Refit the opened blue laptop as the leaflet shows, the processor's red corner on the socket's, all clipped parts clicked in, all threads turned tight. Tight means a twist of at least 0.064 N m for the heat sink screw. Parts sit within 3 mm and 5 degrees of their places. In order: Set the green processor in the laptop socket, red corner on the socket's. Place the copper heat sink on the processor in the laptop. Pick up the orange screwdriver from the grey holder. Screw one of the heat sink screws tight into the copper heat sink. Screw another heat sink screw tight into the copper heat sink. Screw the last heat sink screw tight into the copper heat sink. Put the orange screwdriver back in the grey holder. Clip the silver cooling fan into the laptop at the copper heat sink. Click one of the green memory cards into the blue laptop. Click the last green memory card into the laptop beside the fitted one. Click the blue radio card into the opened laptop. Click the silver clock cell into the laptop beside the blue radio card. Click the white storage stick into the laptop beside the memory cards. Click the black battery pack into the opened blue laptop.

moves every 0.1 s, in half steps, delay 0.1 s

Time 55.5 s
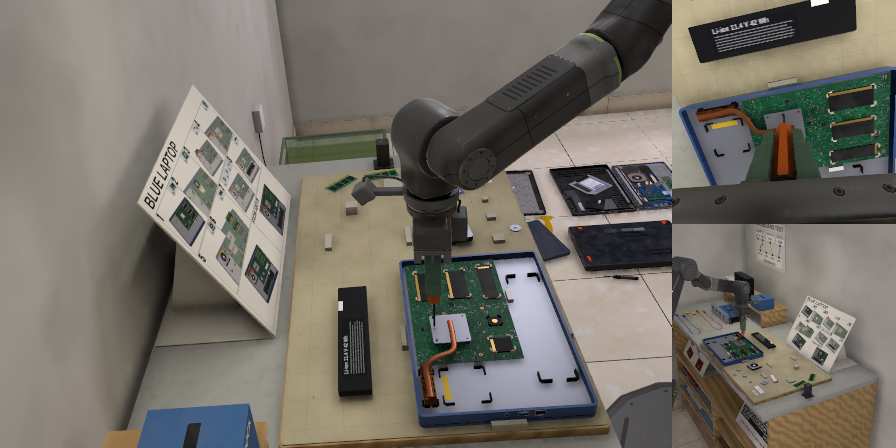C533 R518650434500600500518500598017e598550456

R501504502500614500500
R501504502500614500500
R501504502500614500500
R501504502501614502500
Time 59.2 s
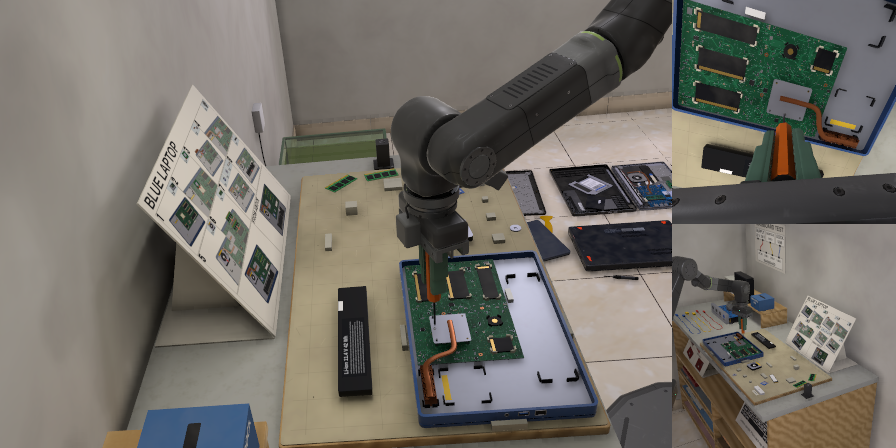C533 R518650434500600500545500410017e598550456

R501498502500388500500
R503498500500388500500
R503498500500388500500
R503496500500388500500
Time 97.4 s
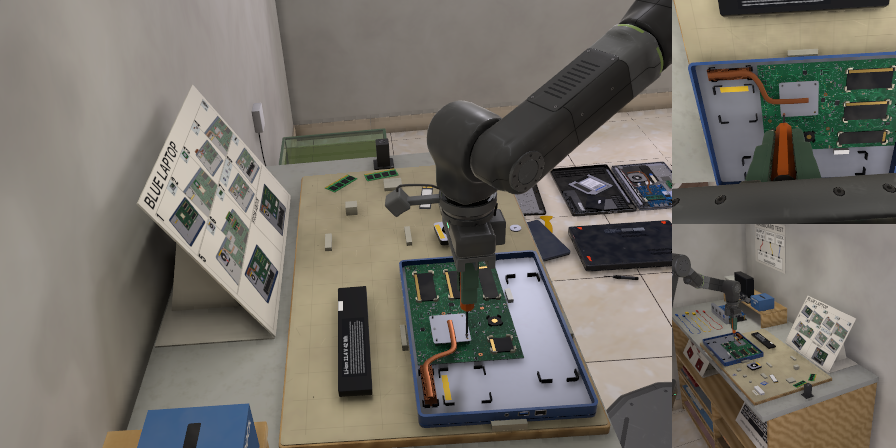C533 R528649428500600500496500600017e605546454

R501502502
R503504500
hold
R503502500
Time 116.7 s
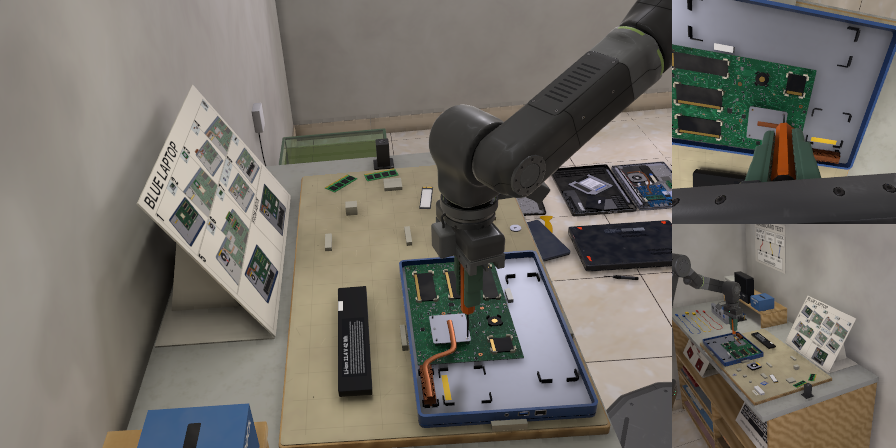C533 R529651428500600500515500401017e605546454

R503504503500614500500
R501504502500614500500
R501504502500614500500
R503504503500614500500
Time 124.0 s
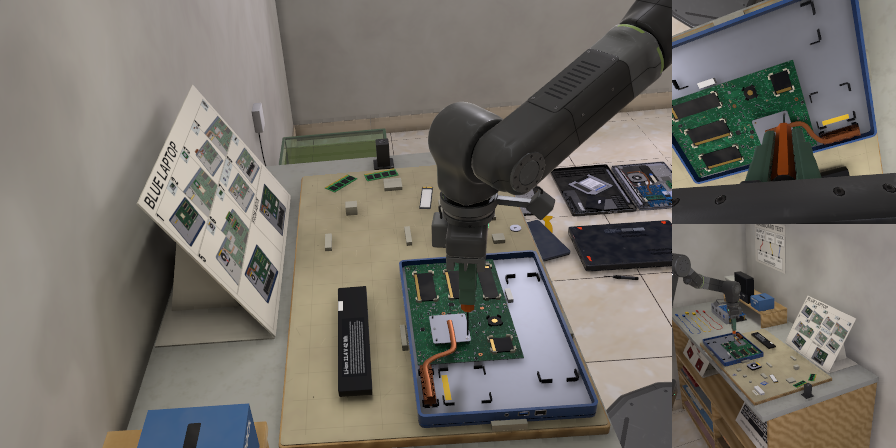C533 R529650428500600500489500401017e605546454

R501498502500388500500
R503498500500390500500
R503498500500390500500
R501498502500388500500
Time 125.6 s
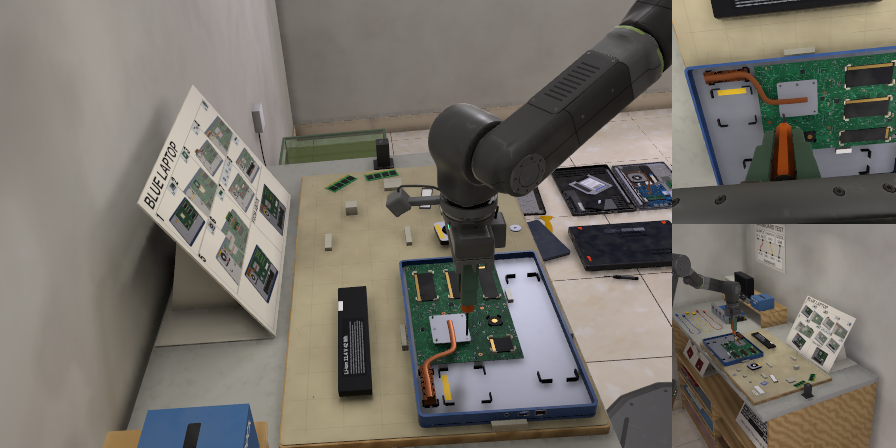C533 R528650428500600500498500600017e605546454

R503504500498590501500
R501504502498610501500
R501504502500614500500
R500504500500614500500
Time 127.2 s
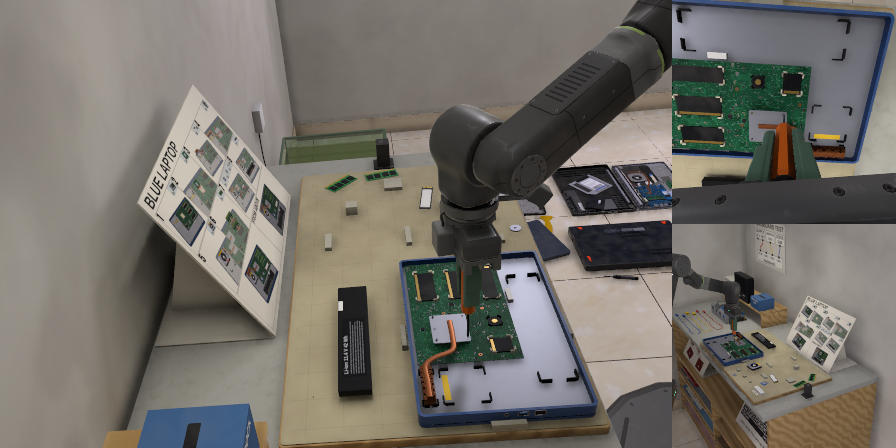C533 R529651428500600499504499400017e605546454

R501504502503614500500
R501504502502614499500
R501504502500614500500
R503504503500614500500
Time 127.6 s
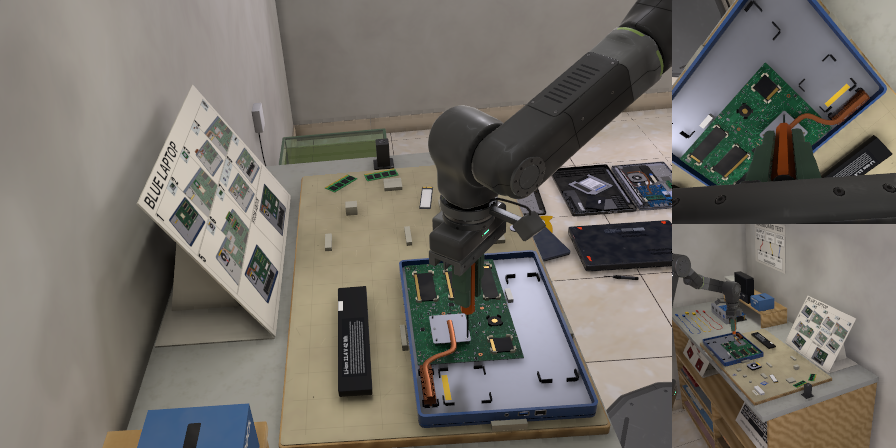C533 R528651428500600500427500431017e605546454

R503504503500606500500
R501504502500566500500
hold
hold
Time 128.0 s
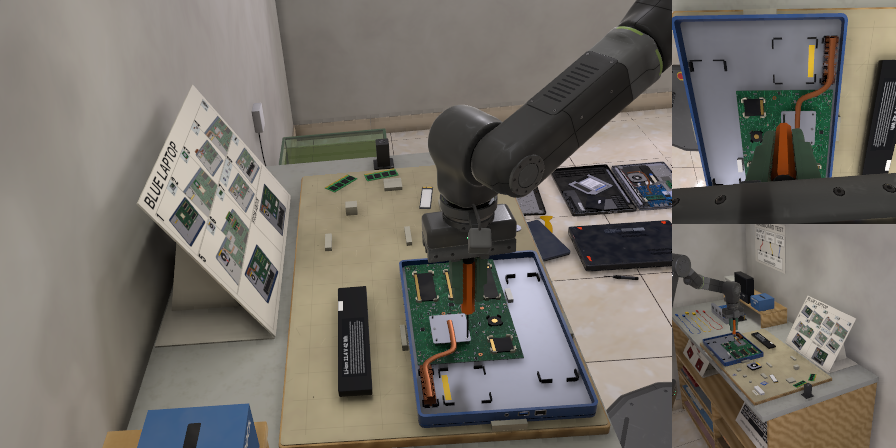C533 R528651428500600499400500495017e605546454

R503504503501502502500
hold
hold
R501498502
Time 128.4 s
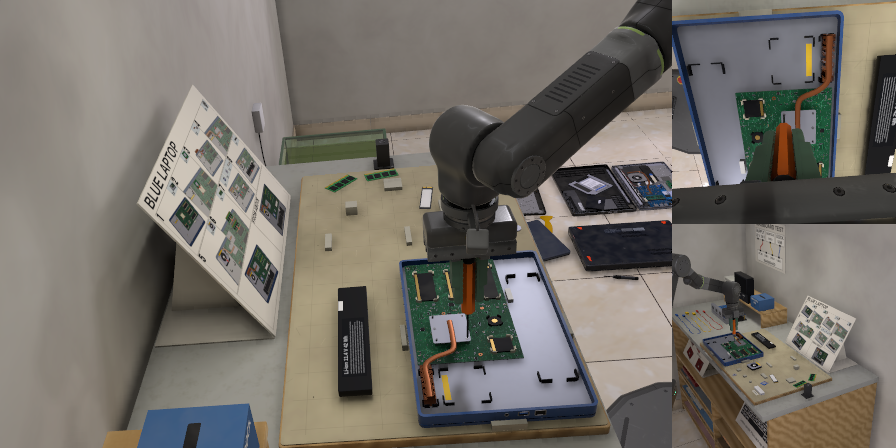C533 R529651428500600500400500496017e605546454

R501492502500492500500
R501492502500452500500
R503494503500412500500
R501498502500394500500
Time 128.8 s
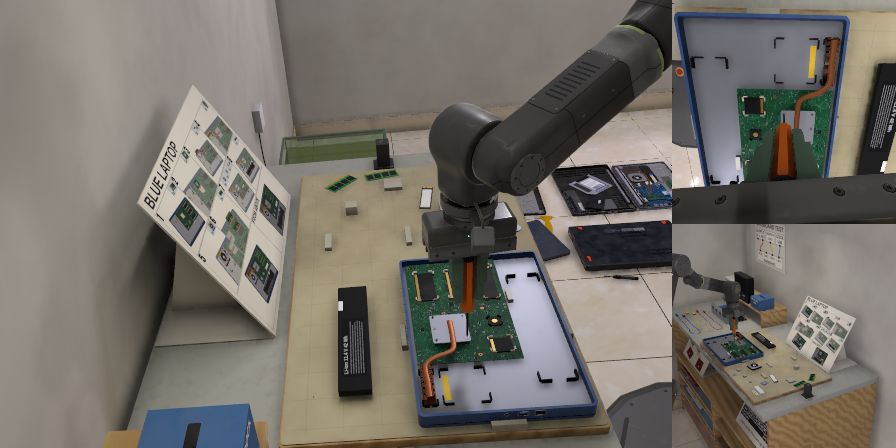C533 R528650428500600500402500480017e605546454

R503498500500388500500
R503498500500388500500
R501498502500388500500
R501498502500388500500
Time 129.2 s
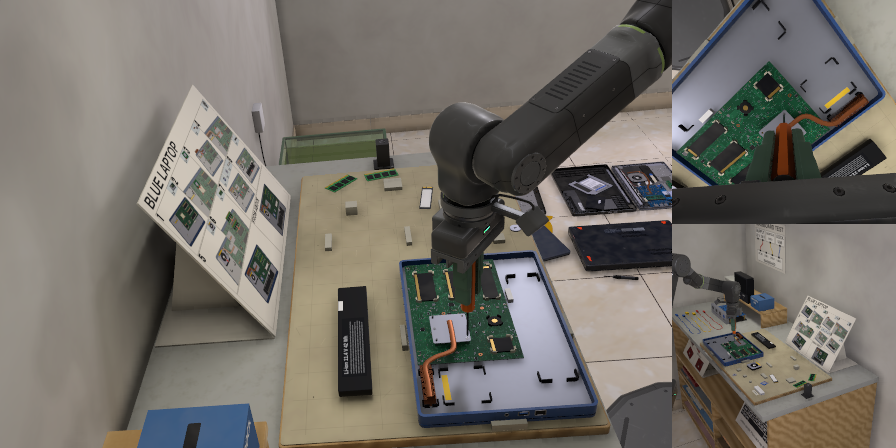C533 R529650428500600500449500414017e605546454

R501498502500388500500
R503498500500388500500
R503498500500390500500
R501498502500390500500
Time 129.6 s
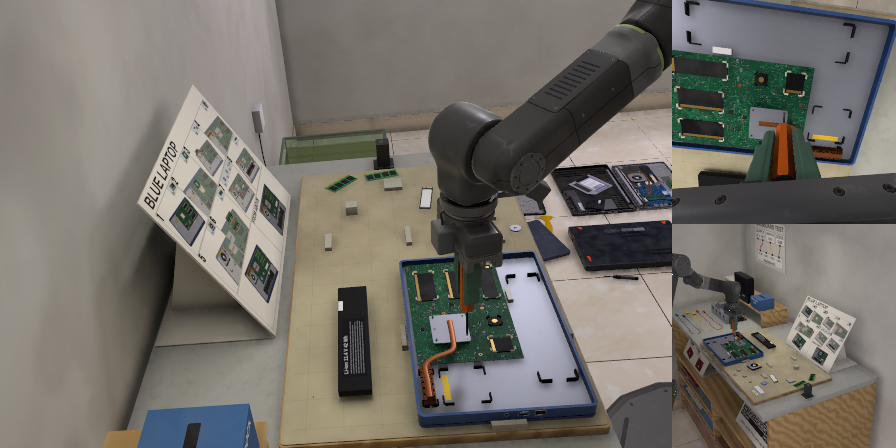C533 R528650428500600500532500405017e605546454

R501498502500388500500
R503498503500388500500
R504498502500388500500
R503498500500388500500
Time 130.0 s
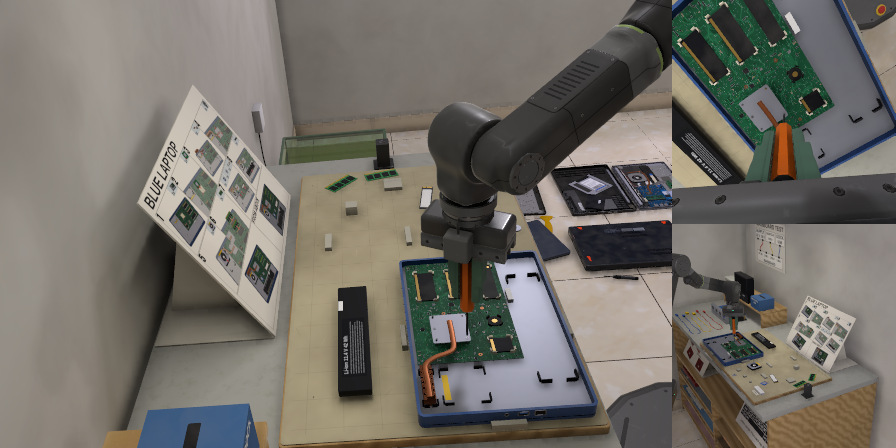C533 R528650428500600500592500461017e605546454

R501498502500388500500
R501498502500388500500
R501498502498388501500
R503498500498388501500
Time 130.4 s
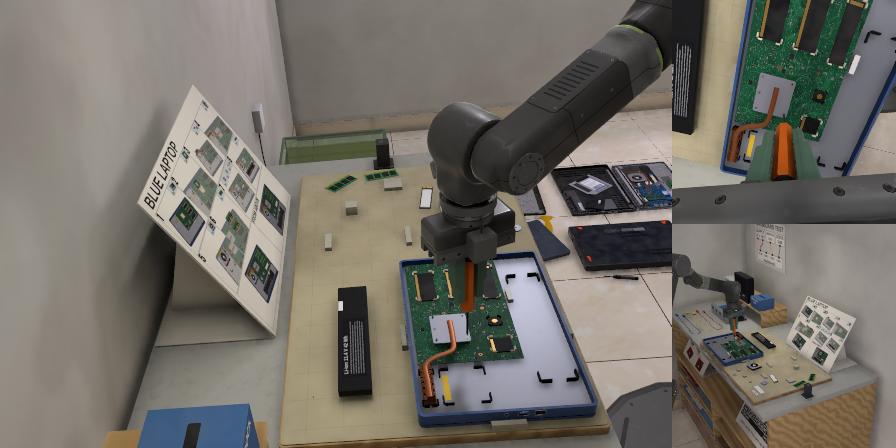C533 R528650428500600500590500545017e605546454

R503498500500388500500
R503498500500388500500
R501500502500396500500
R501504502500436500500
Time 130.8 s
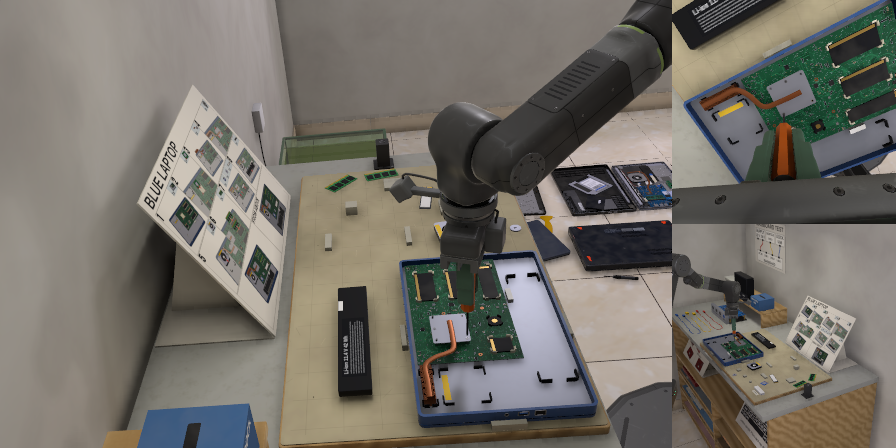C533 R528650428500600500525500597017e605546454

R501508502500486500500
R503506500500542500500
R503504503500586500500
R503504503500604500500
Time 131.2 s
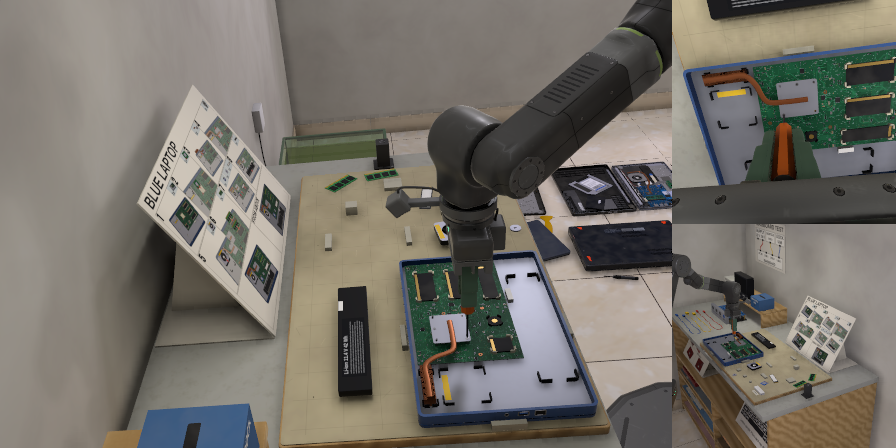C533 R528651428500600500511500599017e605546454

R501504502500608500500
R501504502500608500500
R501504502500608500500
R501504502501608502500
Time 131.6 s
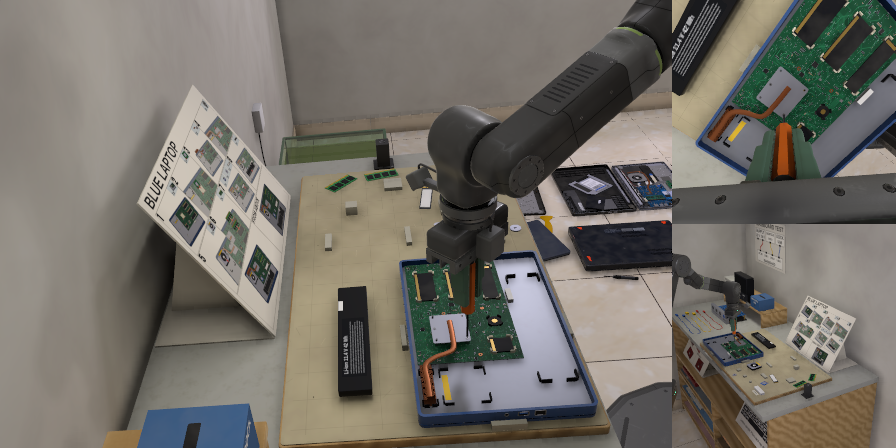C533 R528651428500600500578500562017e604546454

R501504502501608502500
R501504502500610500500
R501504502500610500500
R501504502500608500500
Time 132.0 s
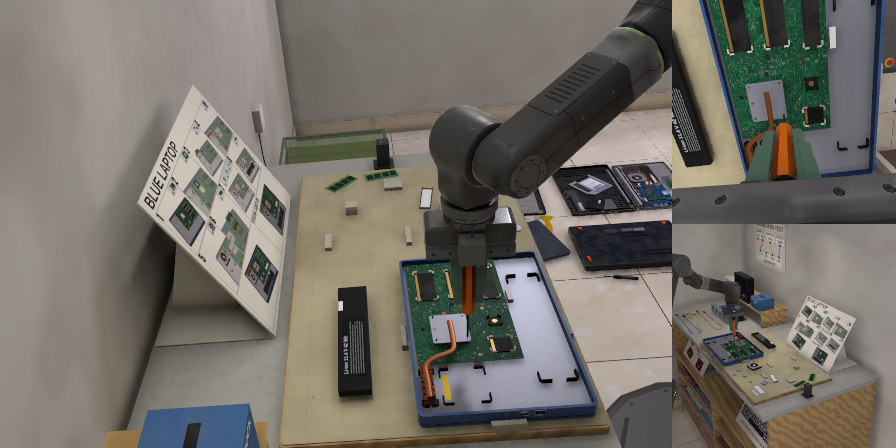C533 R529651428500600500599500485017e605546454

R501504502500600500500
R501504502500564500500
hold
hold
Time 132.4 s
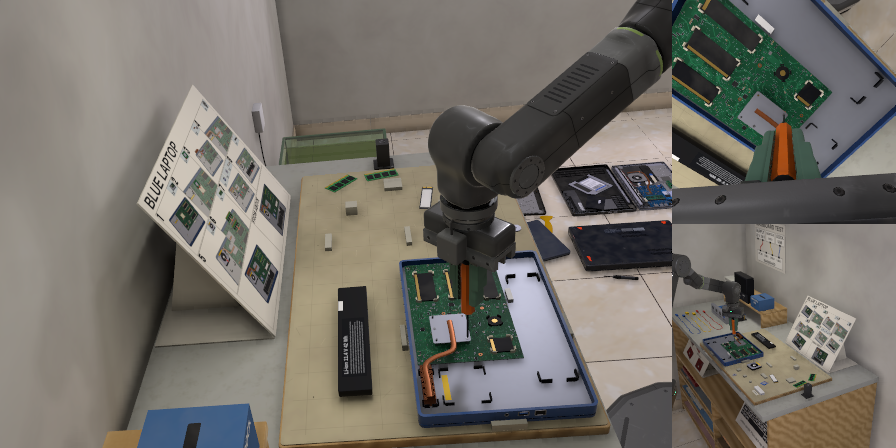C533 R528651428500600500568500427017e605546454

hold
R503504503500520500500
R503506503500538500500
R503506503500542500500
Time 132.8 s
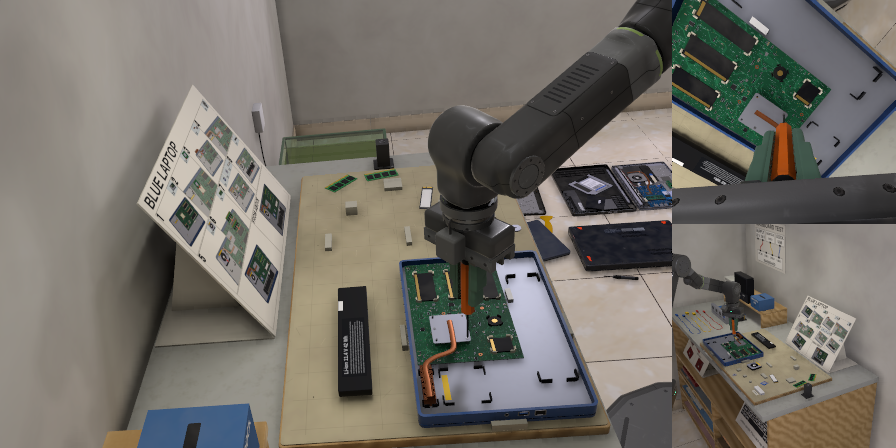C533 R528651428500600500563500422017e605546454

R501506502500544500500
R501506502500544500500
R501506502500544500500
R501506502500544500500
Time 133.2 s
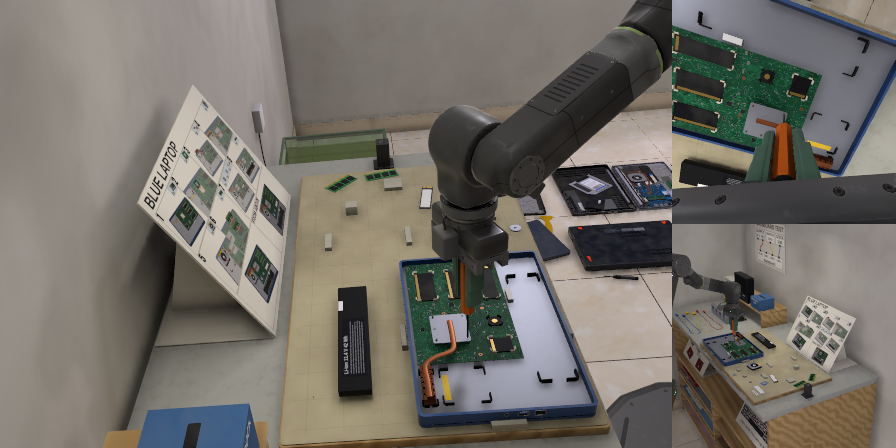C533 R528651428500600500535500406017e605546454

R501506502500544500500
R501506502500544500500
R503506503500544500500
R503506503500544500500
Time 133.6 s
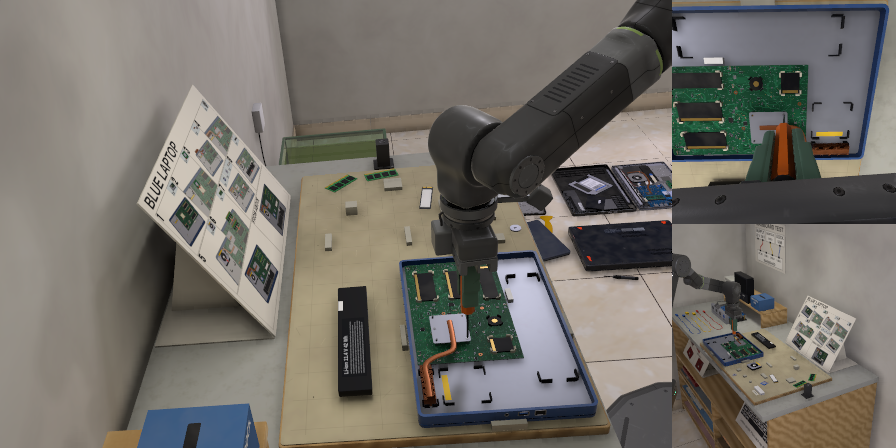C533 R528651428500600500504500400017e605546454

R501506502500544500500
R501506502502544499500
R501506502502546499500
R503506503500546500500
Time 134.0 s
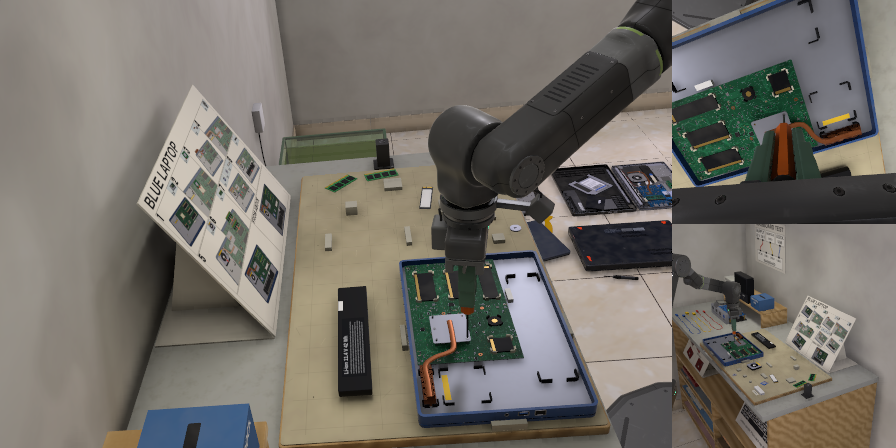C533 R528651428500600500473500404017e604546454

R503506503500544500500
R503506503500544500500
R503506503500544500500
R503506500500546500500
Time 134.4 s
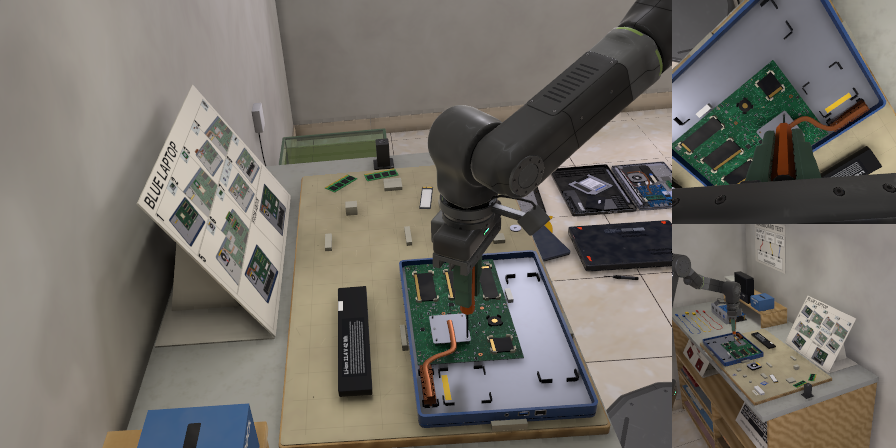C533 R528651428500600500443500418017e605546454

R503506500502546499500
R501506502500544500500
R503506503500544500500
R503506503500544500500
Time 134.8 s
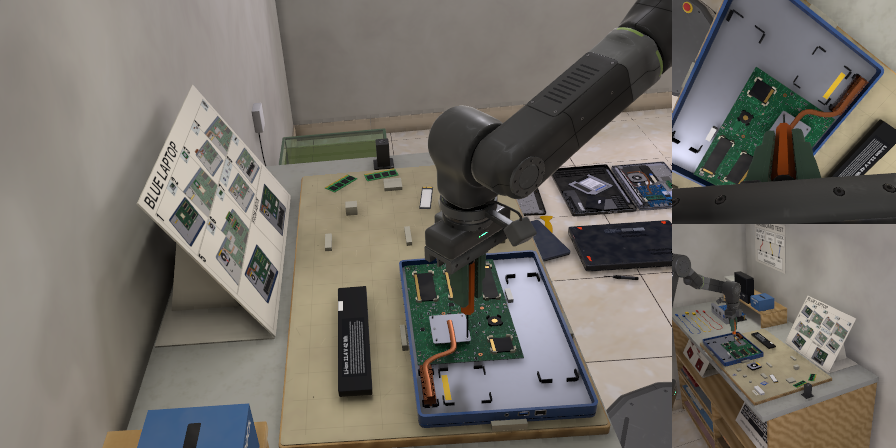C533 R528651428500600500420500440017e605546454

R501506502500544500500
R501506502500544500500
R503506500500544500500
R503506500500546500500
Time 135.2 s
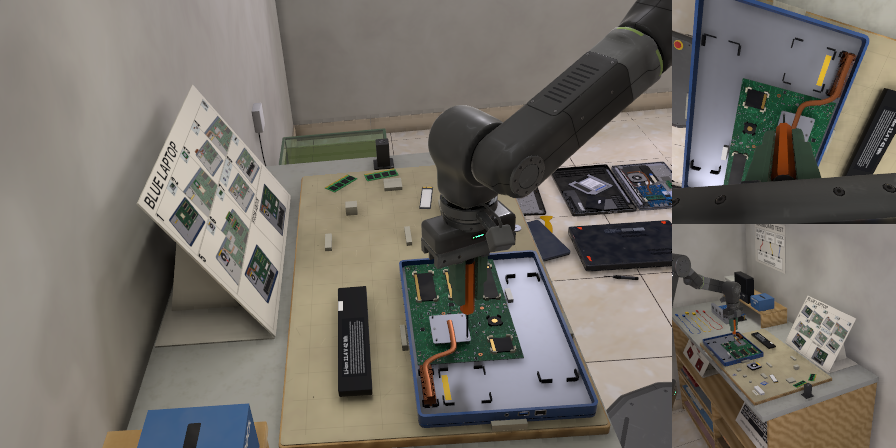C533 R528651428500600500405500469017e605546454

R501506502500542500500
R503506503500526500500
hold
hold
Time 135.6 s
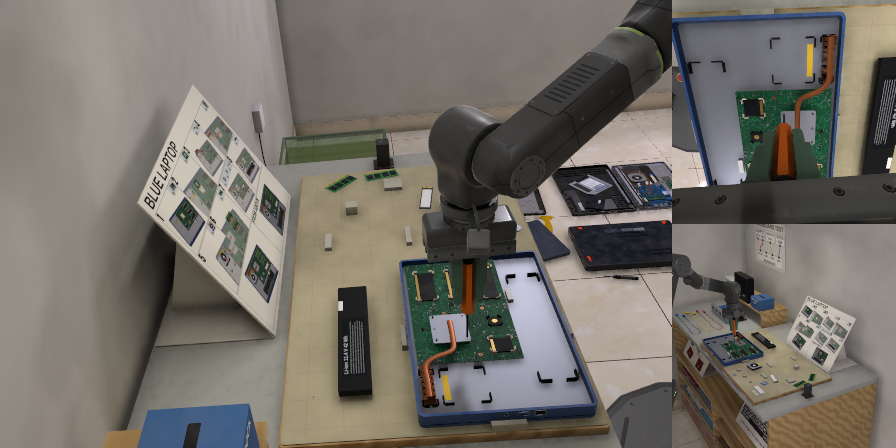C533 R528651428500600500400500495017e605546454

R501498502
R503488503
R505474517500494500500
R510464539498484501500
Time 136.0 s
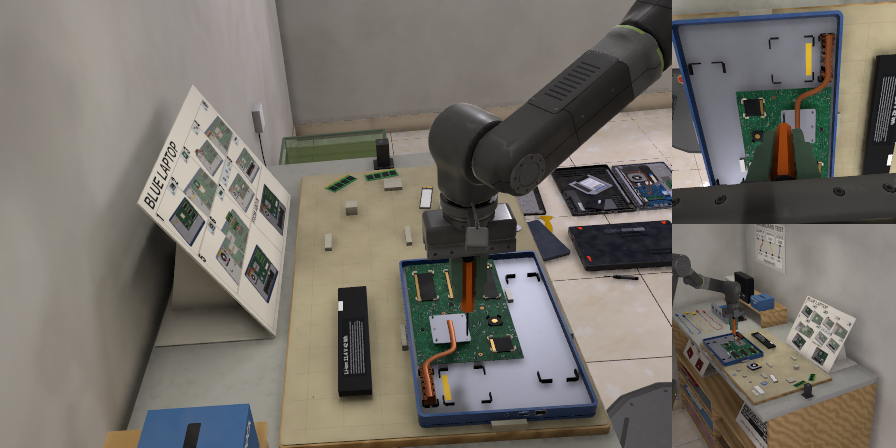C533 R529649429500600500400500495017e605546454

R518470572500468500500
R523478602502452499500
R525486616502446499500
R526490621502446499500
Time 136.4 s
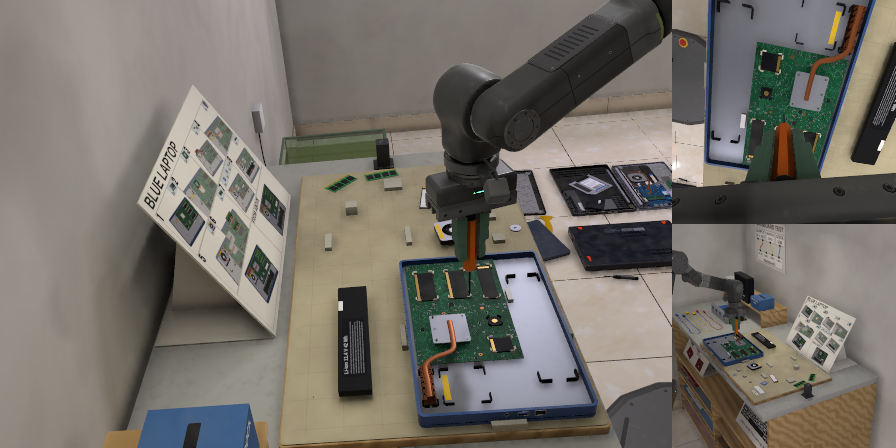C533 R532644447500600500405500467017e610540463

R526494624502448499500
R527496625500448500500
R529498624500450500500
R528498622502452499500
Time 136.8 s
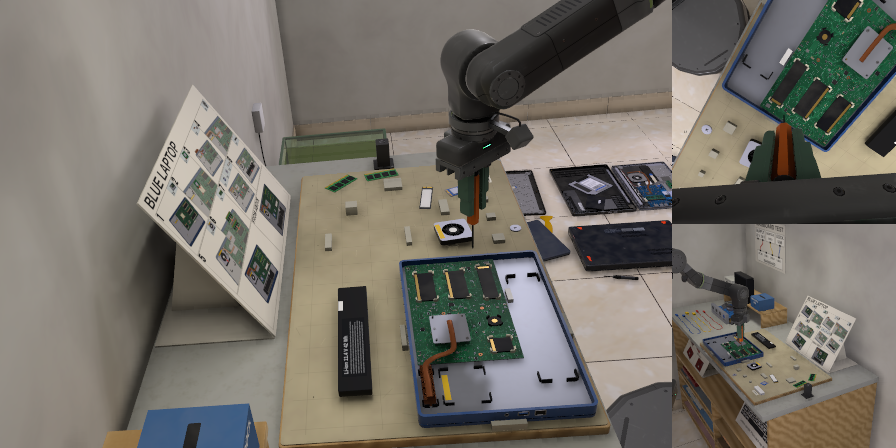C533 R538643474500600499426500433017e615535475

R526500624502454499500
R526502624501454502500
R527506625501456502500
R526506624501458502500
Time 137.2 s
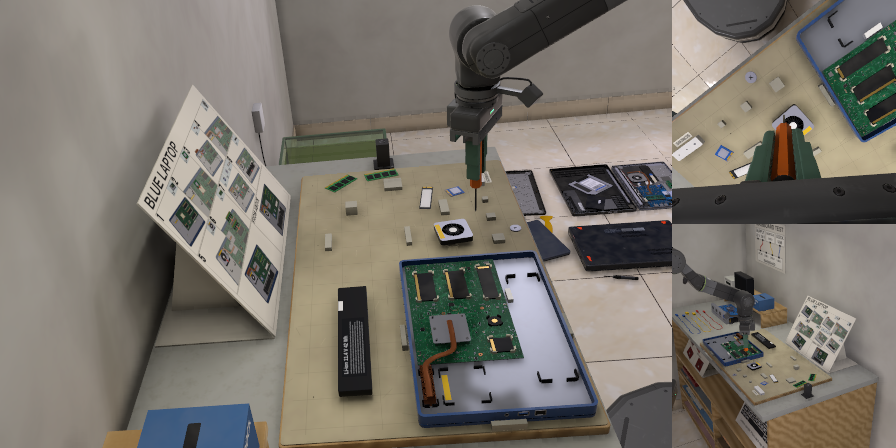C533 R543644501500600500454500411017e618533485

R526508624501460502500
R528512622501464502500
R525516616503468500500
R520518605503474500500
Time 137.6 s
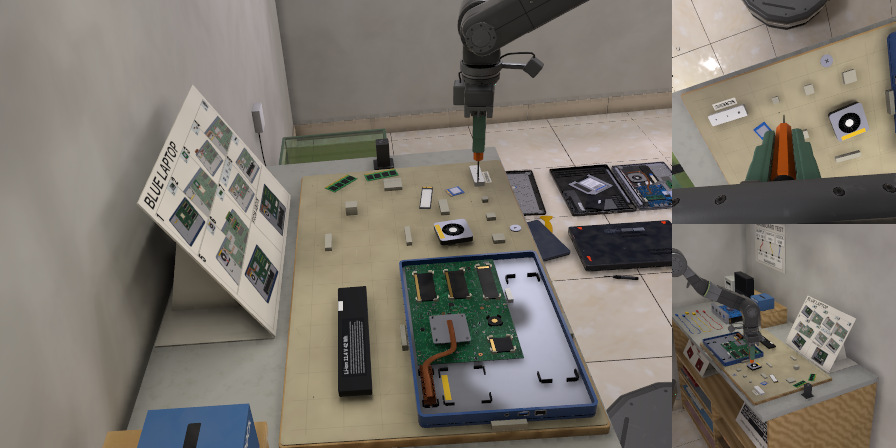C533 R549646528499600499481499402017e618533496

R517522583502484499500
R513522560502492499500
R506512532
R502502509
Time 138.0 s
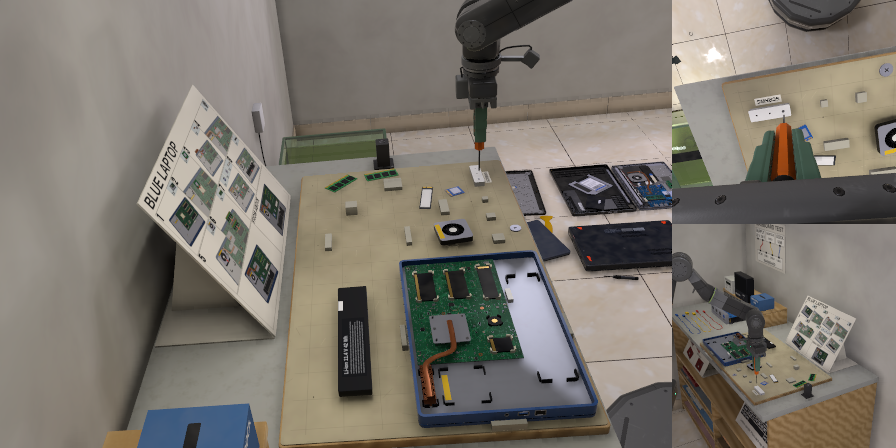C533 R552651545500600500492500400017e615536504

R502498499500500500500
hold
R502500499
R502508496
